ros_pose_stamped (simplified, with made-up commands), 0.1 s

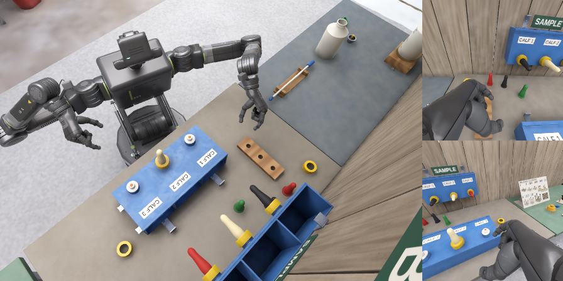R 372 -243 273, 26 59 -77, 92 -40 0, 49, tips 15 2 124, 15 90 125, 7 43 74, -10 40 66, -21 39 60. L 552 292 219, 33 -57 -76, -86 -50 0, 31, tips 15 -15 124, 15 -78 125, 6 -43 74, -10 -40 66, -21 -39 59. Base. Camera 940 -136 1150, -38 25 -89, 48 88 4
right_pose: {position: {x: 0.3722, y: -0.2430, z: 0.2727}, orientation: {x: -0.787, y: -0.514, z: -0.286, w: 0.186}}
right_gripper: {position: 0.0494}
right_thumb: {thumb_x: 0.0145, thumb_y: 0.0024, thumb_z: 0.1242}
right_index: {index_x: 0.0150, index_y: 0.0903, index_z: 0.1251}
right_middle: {middle_x: 0.0067, middle_y: 0.0432, middle_z: 0.0744}
right_ring: {ring_x: -0.0096, ring_y: 0.0402, ring_z: 0.0659}
right_little: {little_x: -0.0213, little_y: 0.0393, little_z: 0.0597}
left_pose: {position: {x: 0.5516, y: 0.2920, z: 0.2193}, orientation: {x: 0.813, y: -0.466, z: 0.301, w: 0.176}}
left_gripper: {position: 0.0307}
left_thumb: {thumb_x: 0.0151, thumb_y: -0.0150, thumb_z: 0.1243}
left_index: {index_x: 0.0147, index_y: -0.0779, index_z: 0.1252}
left_middle: {middle_x: 0.0064, middle_y: -0.0434, middle_z: 0.0743}
left_ring: {ring_x: -0.0098, ring_y: -0.0400, ring_z: 0.0662}
left_little: {little_x: -0.0215, little_y: -0.0395, little_z: 0.0593}
base: {forward: 0.0000, left: 0.0000, turn_left: 0.000}

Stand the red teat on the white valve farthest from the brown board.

right_pose: {position: {x: 0.3723, y: -0.2431, z: 0.2727}, orientation: {x: -0.787, y: -0.514, z: -0.287, w: 0.186}}
right_gripper: {position: 0.0495}
right_thumb: {thumb_x: 0.0147, thumb_y: 0.0022, thumb_z: 0.1242}
right_index: {index_x: 0.0156, index_y: 0.0907, index_z: 0.1250}
right_middle: {middle_x: 0.0067, middle_y: 0.0435, middle_z: 0.0739}
right_ring: {ring_x: -0.0097, ring_y: 0.0401, ring_z: 0.0652}
right_little: {little_x: -0.0207, little_y: 0.0395, little_z: 0.0590}
left_pose: {position: {x: 0.6024, y: 0.3146, z: 0.1931}, orientation: {x: 0.838, y: -0.415, z: 0.317, w: 0.157}}
left_thumb: {thumb_x: 0.0152, thumb_y: -0.0154, thumb_z: 0.1243}
left_index: {index_x: 0.0147, index_y: -0.0776, index_z: 0.1251}
left_middle: {middle_x: 0.0066, middle_y: -0.0433, middle_z: 0.0736}
left_ring: {ring_x: -0.0098, ring_y: -0.0399, ring_z: 0.0656}
left_little: {little_x: -0.0214, little_y: -0.0396, little_z: 0.0592}
base: {forward: 0.0000, left: -0.0001, turn_left: 0.000}
